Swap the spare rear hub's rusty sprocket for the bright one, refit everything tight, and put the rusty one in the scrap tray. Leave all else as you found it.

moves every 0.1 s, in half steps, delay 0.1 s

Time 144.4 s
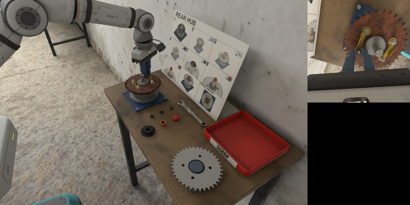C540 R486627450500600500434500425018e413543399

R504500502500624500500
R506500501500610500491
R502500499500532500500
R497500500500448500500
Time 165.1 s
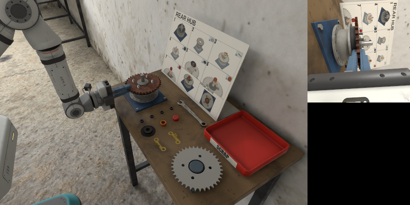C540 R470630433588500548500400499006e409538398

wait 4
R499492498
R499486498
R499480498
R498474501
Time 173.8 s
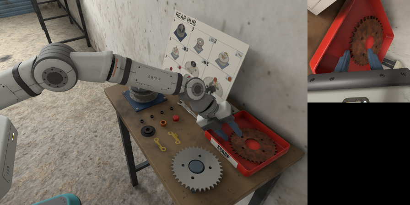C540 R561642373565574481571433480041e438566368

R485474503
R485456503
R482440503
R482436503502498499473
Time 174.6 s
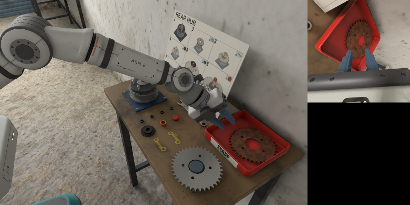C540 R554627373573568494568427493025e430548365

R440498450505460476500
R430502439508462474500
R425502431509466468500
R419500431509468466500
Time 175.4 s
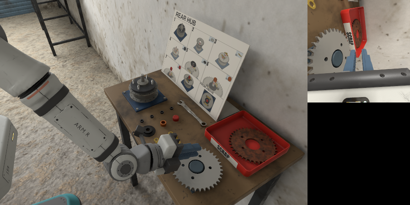C540 R522626346588525541524403509014e419535334

R428498446514486465500
R441498454511492472500
R456498468509496478500
R469498478507498485500
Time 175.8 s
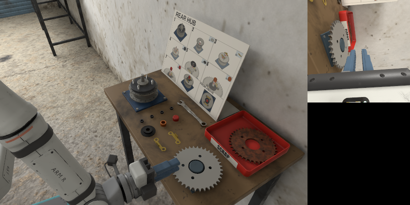C540 R508626336588504548503400501014e420540322

R484500489
hold
R500500500
hold
hold
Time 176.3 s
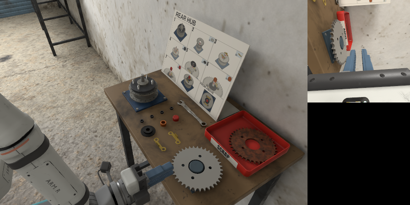C540 R506626334588500548500400500014e420541320

hold
hold
R500502500
hold
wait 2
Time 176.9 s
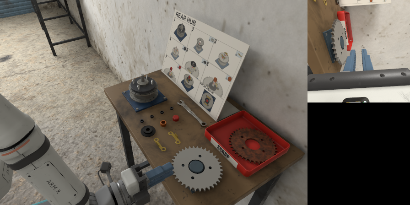C540 R506626334588500548500400500014e420541320

R503518500
R506538498500498500500
R506554498
R502556499
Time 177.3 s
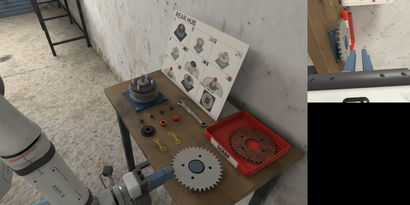C540 R507633334587500549500400500014e424547319

R500548503
R501538502
R503522500
R504512502
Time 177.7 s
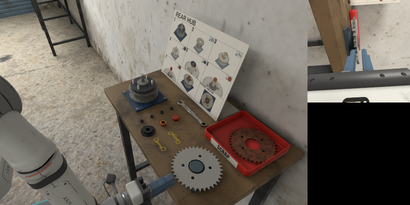C540 R508641334587500549500400500014e427554318

R512502509
R518500511
R521500512
R520500510
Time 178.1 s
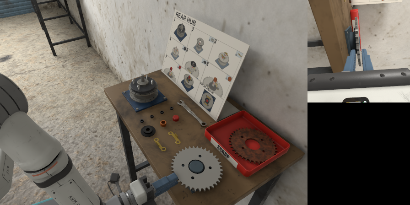C540 R511641336587500549500400500014e429555319

R514500509
R509500506
hold
hold
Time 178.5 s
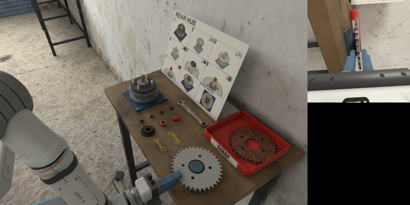C540 R513641338587500549500400500014e430555321

R500500500500500500486
hold
hold
hold
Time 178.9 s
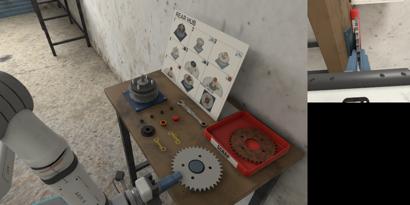C540 R513642338587500549500400500006e430556321

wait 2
R500494500
R500488500
R500480500
R498470501
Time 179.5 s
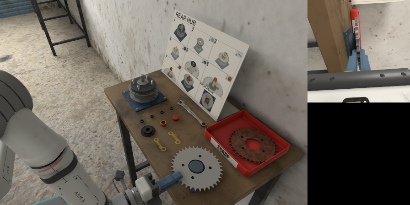C540 R513641338587502549502400501006e429553321

R493456515502502493500
R488444534503504490500
R478438561504504489500
R468438581506504491500
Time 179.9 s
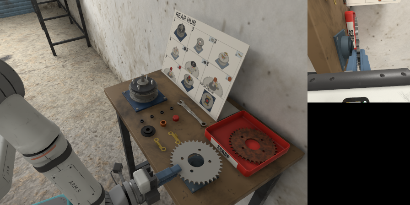C540 R512634341588500547500400500006e426548324

R460446597504502492500
R457454606504500492500
R455462610
R453468612504496495500
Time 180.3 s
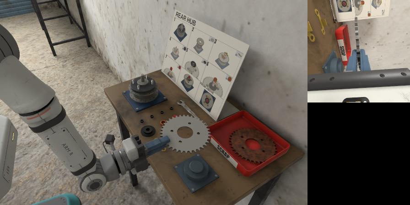C540 R504623360589496545497400498006e423538338

R450470611504494495500
R450474611501492494500
R450478611501492494500
R449478612502492496500
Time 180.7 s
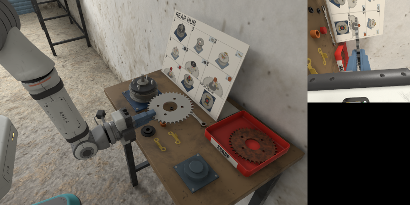C540 R494618383588495547495400497006e419531354

R449480612502492496500
R449480612502490496500
R445482610502490496500
R447482606500492497500
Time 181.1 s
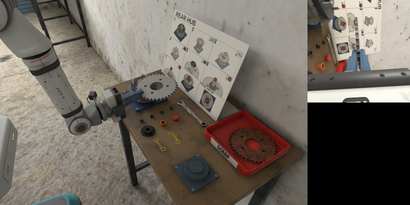C540 R482614409585494553495400497006e411527374

R451488598502496499500
R459494585500500500500
R468502564498506501500
R476510542500510503500
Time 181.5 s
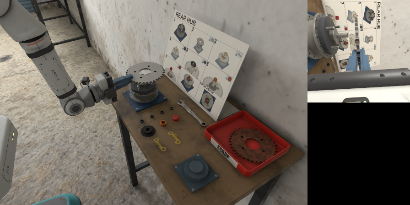C540 R473613429584497553497400498006e402525387

R488524521501508502500
R496532508
R500532500
R499526498500500497500
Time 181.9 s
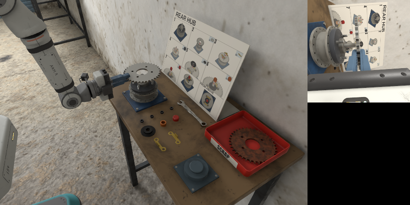C540 R471618433587499549500400499006e402528392

R499520498
R499514498
hold
hold
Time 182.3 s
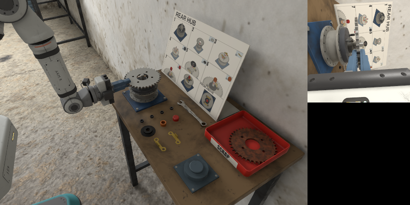C540 R471624433587500549500400500006e406532394

hold
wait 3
R499494498
hold
R500494500
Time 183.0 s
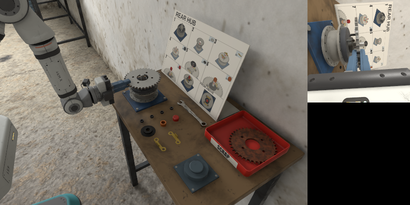C540 R470624433587500549500400500006e406532394

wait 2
R497498500502502496500
R498500501
R498502501
R500504500
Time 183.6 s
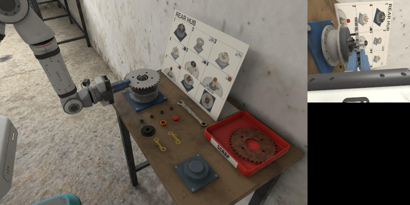C540 R470624433587500549500400500006e406533395

R499508498
R500508500
R500508500
R499506498
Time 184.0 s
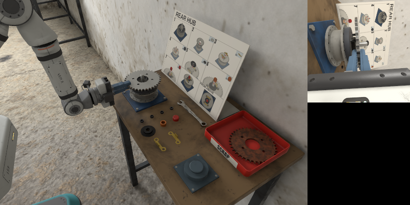C540 R471626433587500549500400500006e407535396

R500508500
R498508501
R498510501
R500508500
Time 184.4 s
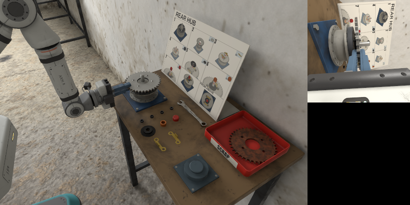C540 R470628433587499549499400500006e409537397

hold
hold
hold
R500498500500500500510
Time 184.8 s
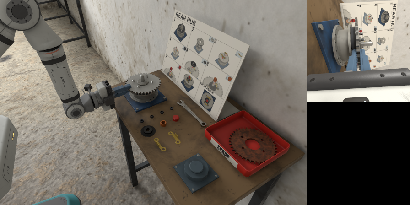C540 R470630433587499549499400500006e409538398

R500498500500500500505
hold
hold
hold
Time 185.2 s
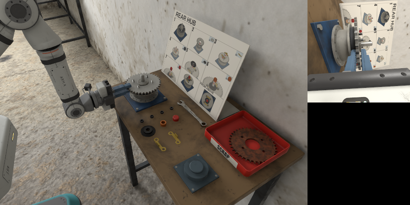C540 R471630433587499549500400500011e409538398

hold
R495500496
R487498492
R476498488
R467498482
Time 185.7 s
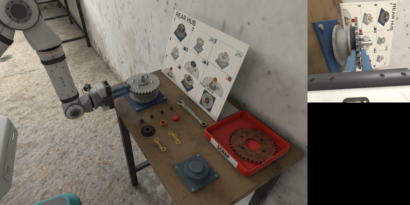C540 R469630432587499549500400500011e409538398

R468496474493500508503
R483488460483502525500
R507486445474504539500
R533496433470510544500
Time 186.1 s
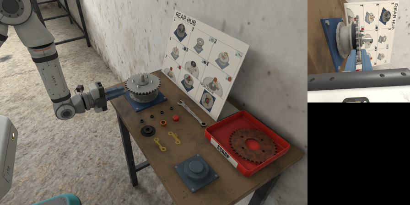C540 R464629427587509548507400505014e405531394

R555508427470514544500
R574514428472516546500
R582514429474514546500
R587512433476512545500
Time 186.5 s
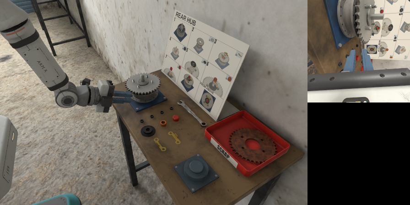C540 R477630411581548533542413524014e396516374

R590512436479510545500
R591510438480508547500
R585510440482504546500
R574510445482500543500
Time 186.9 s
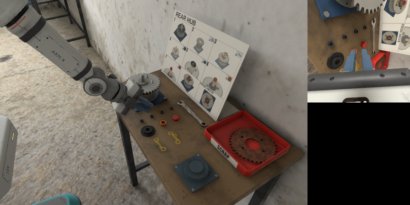C540 R496632398563576519569435532014e402519368

R564510448484498542500
R556512448484496542500
R548516454482494543500
R538518460483492545500
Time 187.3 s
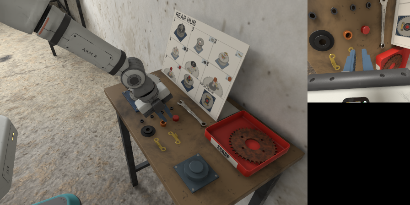C540 R509634387536593510584463541014e415529366

R523520468486494545500
R509522476488494544500
R500520487492494536500
R499510496497496520500
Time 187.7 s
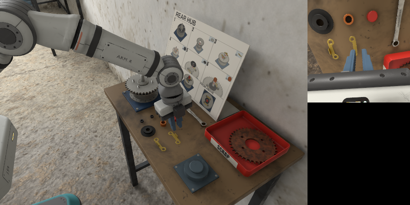C540 R514638381509600502588492546014e425542366

hold
hold
hold
hold
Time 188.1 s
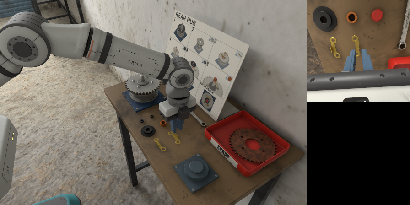C540 R514639380500600500588500548014e429547366

hold
R498500501
hold
R500502500
hold
R500500500
